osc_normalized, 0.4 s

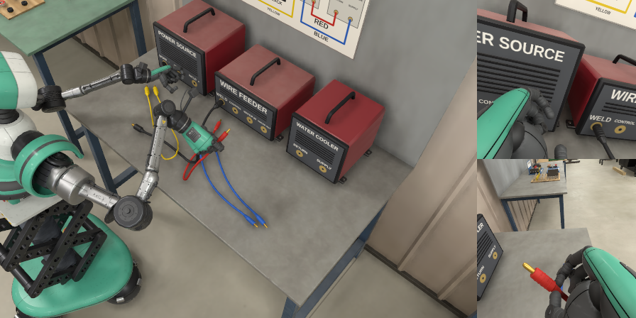R 503 -500 254, 62 -15 -77, -28 -96 -4, 0, tips 18 35 106, 19 56 108, 7 45 63, -10 43 56, -22 42 51. L 701 -98 128, 31 -76 -57, -95 -26 -16, 25, tips 16 -19 107, 17 -74 108, 6 -44 75, -10 -40 66, -22 -39 60. Base. Camera -180 -1164 1398, 47 40 -79, 66 -75 2

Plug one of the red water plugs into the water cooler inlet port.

[-0.246, -0.285, 0.427, -0.033, -0.113, -0.196, 1.00, 0.000, 0.000, 0.000, 0.000, 0.000, 0.000, 0.000, 0.000, 0.000, 0.000, 0.000, 0.000, 0.000, 0.000, 0.000, 0.000, 0.000, 0.000, 0.000, 0.000, 0.000, 0.49, 0.000, 0.000, 0.000, 0.000, 0.000, 0.000, 0.000, 0.000, 0.000, 0.000, 0.000, 0.000, 0.000, 0.000, 0.000, 0.000, 0.000, 0.000]
